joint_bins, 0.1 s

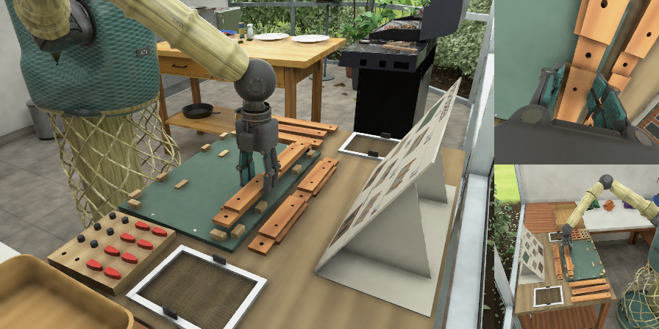R joints 122 32 28 92 -57 -51 -56, 806 -304 59, 0 0 -100, 100 -3 0, 47. Torso joints 681. Base. Camera 1162 -937 493, -46 75 -48, 87 49 -5

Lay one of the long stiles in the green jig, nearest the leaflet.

127 127 128 128 128 129 128 69 128 128 128 128
